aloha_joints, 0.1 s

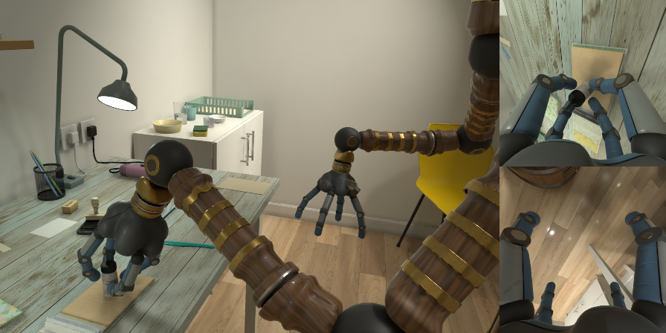R joints 107 53 -116 124 53 -83 37, 434 -395 674, 10 17 -98, 97 -22 6, 195, tips 0 -110 179, 109 0 179, 0 109 179, -109 0 179. L joints 39 34 -53 100 19 -92 67, 805 255 806, 48 1 -88, -60 -72 -34, 40, tips 0 30 178, 29 1 178, 0 -29 178, -30 0 178. Torso joints 268. Camera 356 839 1275, 26 -91 -32, -96 -29 3
[0.685, 0.595, -0.918, 1.746, 0.329, -1.607, 1.170, 0.20, 0.000, 0.030, 0.178, 0.029, 0.001, 0.178, 0.000, -0.029, 0.178, -0.030, 0.000, 0.178, 1.865, 0.932, -2.017, 2.159, 0.923, -1.454, 0.643, 1.00, 0.000, -0.110, 0.179, 0.109, 0.000, 0.179, 0.000, 0.109, 0.179, -0.109, 0.000, 0.179, 0.268]

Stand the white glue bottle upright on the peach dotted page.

[0.685, 0.596, -0.918, 1.746, 0.329, -1.607, 1.171, 0.23, 0.000, 0.031, 0.179, 0.031, 0.001, 0.179, 0.000, -0.032, 0.179, -0.032, 0.000, 0.179, 1.865, 0.932, -2.017, 2.159, 0.923, -1.454, 0.643, 1.00, 0.000, -0.110, 0.179, 0.109, 0.000, 0.179, 0.000, 0.109, 0.179, -0.109, 0.000, 0.179, 0.268]
